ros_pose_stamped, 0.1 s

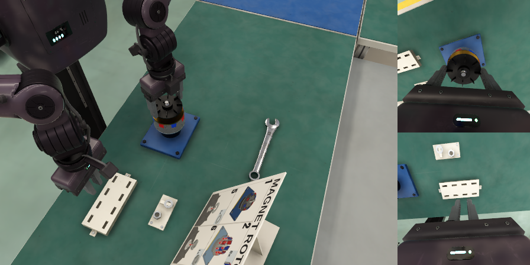R 425 -238 151, 0 0 -100, 26 -97 0, 15. L 393 52 137, 0 0 -100, 12 99 0, 81. Base. Camera 812 -339 812, -35 45 -82, 80 61 -1
right_pose: {position: {x: 0.4247, y: -0.2384, z: 0.1514}, orientation: {x: -0.992, y: -0.130, z: 0.001, w: 0.001}}
right_gripper: {position: 0.0154}
left_pose: {position: {x: 0.3930, y: 0.0515, z: 0.1372}, orientation: {x: 0.061, y: 0.998, z: -0.001, w: 0.001}}
left_gripper: {position: 0.0814}
base: {forward: 0.0000, left: 0.0000, turn_left: 0.000}

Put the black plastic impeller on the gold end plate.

right_pose: {position: {x: 0.4249, y: -0.2382, z: 0.1513}, orientation: {x: -0.992, y: -0.130, z: 0.001, w: 0.001}}
left_pose: {position: {x: 0.3933, y: 0.0513, z: 0.1351}, orientation: {x: 0.059, y: 0.998, z: 0.000, w: 0.001}}
left_gripper: {position: 0.0752}
base: {forward: 0.0000, left: -0.0001, turn_left: 0.000}
